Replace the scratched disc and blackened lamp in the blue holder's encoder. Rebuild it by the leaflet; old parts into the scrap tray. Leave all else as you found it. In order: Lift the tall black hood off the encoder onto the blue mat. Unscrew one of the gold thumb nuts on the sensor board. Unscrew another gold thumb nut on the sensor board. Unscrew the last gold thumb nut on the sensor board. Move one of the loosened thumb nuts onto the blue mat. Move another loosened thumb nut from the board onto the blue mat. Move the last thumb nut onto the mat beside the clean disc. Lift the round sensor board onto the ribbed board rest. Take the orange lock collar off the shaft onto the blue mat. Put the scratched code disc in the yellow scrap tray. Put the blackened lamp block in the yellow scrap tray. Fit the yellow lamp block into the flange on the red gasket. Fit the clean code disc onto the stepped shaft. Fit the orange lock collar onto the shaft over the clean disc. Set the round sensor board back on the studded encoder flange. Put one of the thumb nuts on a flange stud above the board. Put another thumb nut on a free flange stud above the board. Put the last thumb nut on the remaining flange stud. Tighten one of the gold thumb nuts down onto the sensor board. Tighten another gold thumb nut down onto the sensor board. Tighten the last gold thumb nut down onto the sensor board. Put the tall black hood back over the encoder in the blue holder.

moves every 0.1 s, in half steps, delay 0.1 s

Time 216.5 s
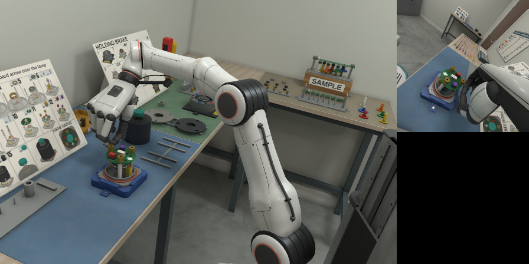C527 R458638482497600492457492410000t525558652i528573656m509563593r486560583l469558575e539575443

R461496400m500501497r500501498l500501498
R469496398t501506498i500493496m500500497r500501497l500501498
R492498429t500501500i499497499m500501496r500501497l500501497
R520496472t499498501i498500500m500500498l500501499
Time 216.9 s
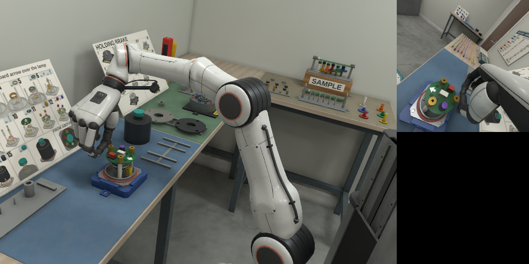C527 R450639464498600493457493410000t525558653i529573656m509564590r486561580l469559573e540571434

R530496516i499501500m500499503r500499502l501499502
R528498546m500498506r500498505l502498504
R529498563i500499499m500499506r500498505l502498505
R528498565t504501499i500496498m500499505r500499504
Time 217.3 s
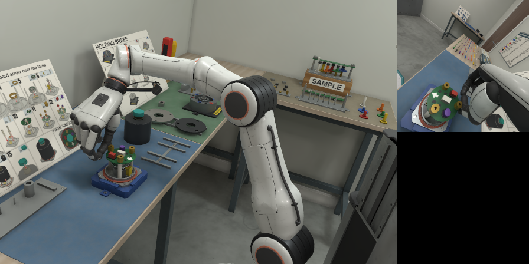C527 R453638465497600493458493409000t520558653i528575657m509563591r486560581l469559573e542570434

R533500565t505505498i501492496m500500502r500500501
R533502565t504507496i502487493m500501498r499501498l500501498
R521504558503500499500m500500496r499501497l500501497
R500500531t501504499i502486493m500500496r500501497l500501497
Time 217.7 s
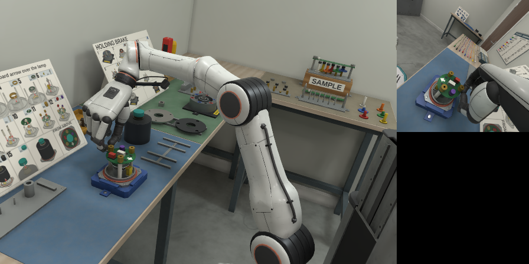C527 R457638478497600493457492410000t524561651i527577658m509563594r486559584l469558576e541573440

R478500479i502489494m500501497r500501497
R462500429m500501498r500501498
R459498399t501507498l500500499
R467496397i501489494m500500499
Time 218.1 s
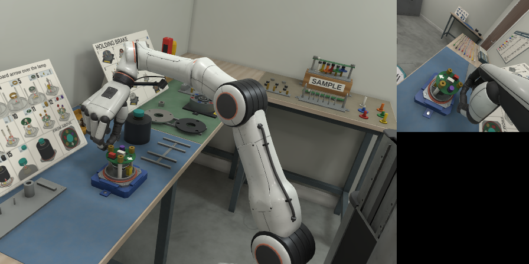C527 R454639475497600493457492410000t525559652i528574657m509564590r486561580l469559573e539574440

R494496430t500503499i500493495m500501497r500501497l500501498
R521496470t500498501i500498498m500501496l500501497
R530496516t500497501i500499498m500500501r500500501l501500501
R529498548m500498505r500499504l502498504
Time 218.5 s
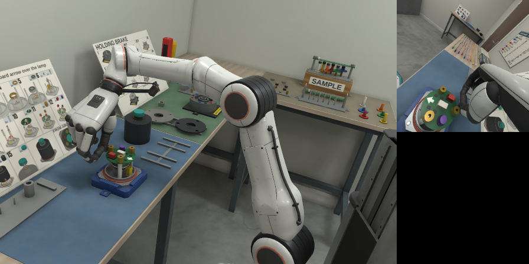C527 R451638460497600494458494410000t522559652i527575658m509565587r486561578l468560571e542569431

R532498567m500498507r500498506l502498505
R532498567t503498501m500499506r500498505l501498504
R533500565t504502499i501494496
R534502566t504508497i502487493m500501500r500501499l500501500
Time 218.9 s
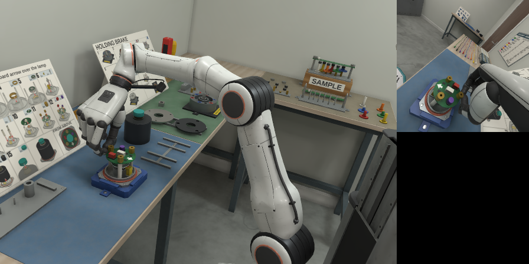C527 R455638471497600493458492410000t521557653i527577658m509562594r486559584l470557576e541571437

R521506558t502508497m500501497r500501497l500501498
R499502535m500500496r500501496l500501497
R491500515m500500496r499501497l500501497
Rm500501497r499501498
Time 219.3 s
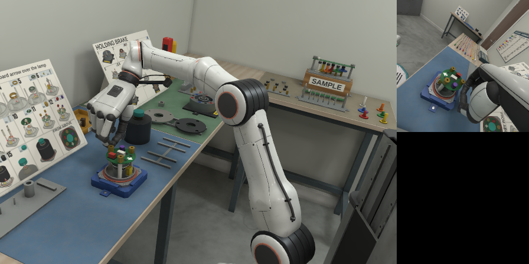C527 R458638482497600493457492410000t525560652i527575657m509563592r486560582l469558574e540575443

Rt501507498i501489494r499501498
hold
Rt501503499i502493496m500501497r500501497l500501498
Rt500498501i501498498m500501496r500501497l500501497
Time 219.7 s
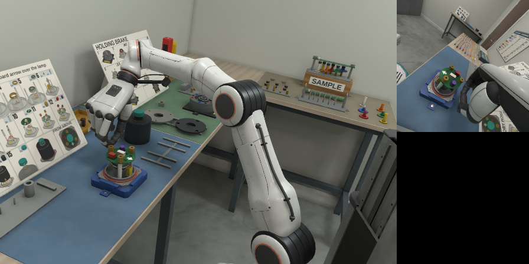C527 R457638483497600493457493410000t524559652i526575657m509564589r485561580l469559572e539576444

Rt500497501i501499498m500499501r500500501l501500501
R503496499m500498506r500499504l501498504
Rm500498508r500498506l501498505
Rm500499506r500499504l501499504
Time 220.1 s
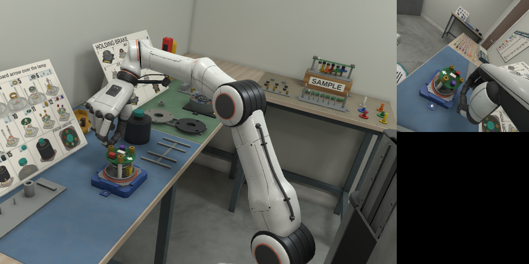C527 R457638483497600493457493410000t524557653i527575657m510563589r486561580l469559573e539576444

Rr500499503l501499503
Rm500500502
R494498482i500498499r500499501
R478498444r500500501
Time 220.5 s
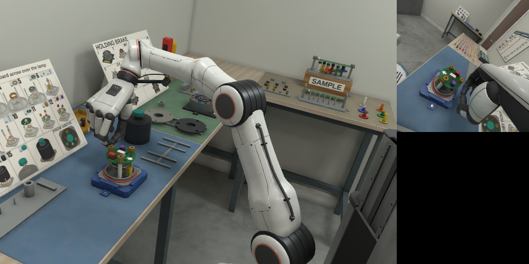C527 R457638483497600493457493410000t524556653i527575656m510562595r486559585l469557577e539576444

R464498410
R463498397
R479496409t500501500
R510496450
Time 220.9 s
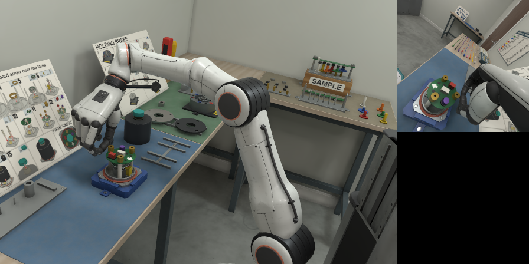C527 R450638466498600494457493410000t524556653i527575656m510562596r486559586l469557577e539571436

R529496495i500498499
R530498535
R529498560
R531500571
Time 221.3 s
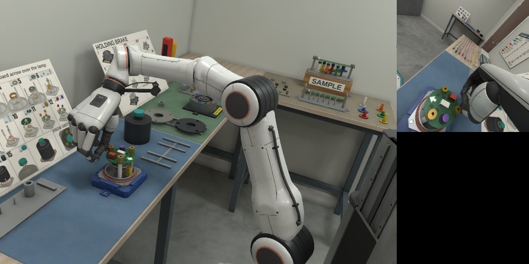C527 R452638462497600494459493409000t520560652i526576657m510563596r486559586l469557577e542569432

R533500568i501497499m499500501l501500501
R536500567t505502499i502493496l501500500
R529502563t503507497i503484492m500500498r500500498l501501498
R510506553t502507497i505475488m500500496r500501496l501501497
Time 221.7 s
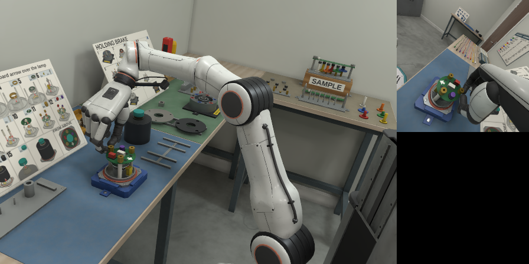C527 R457637475496600493458492410000t524558653i525588662m509563597r486559586l469557578e541572439

R487502513i503486493m500500496l500501497
R469500455m500501496r500501497l500501497
R464500410t500508497i498491494m500501497r499501497l500501498
R465496394m500501497
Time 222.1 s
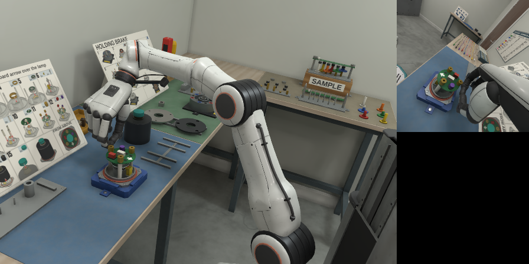C527 R455638478497600492457492410000t525559653i529573657m509563592r486560582l469558574e539574442

R479496412t501506497i501492494m500501498r499501498l500501499
R509498451t501501499i501496497m500501496r500501497l500501497
R529498495t500498501i500500499m500501499r500501498l500501499
R530498535t501497501m500499503r501500502l501499502
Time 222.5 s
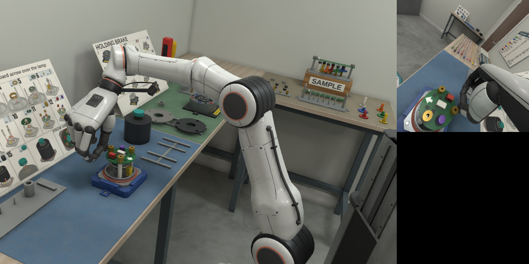C527 R450638460497600494458494410000t524559652i528574657m509564588r485561579l468560572e542569432

R530498561m500498506r500499505l501498504
R534500575i501497498m500498506r500498505l501498505
R534500570i501497498m500499505r500498504
R535500569t504500500i501493496r500499502l501499502
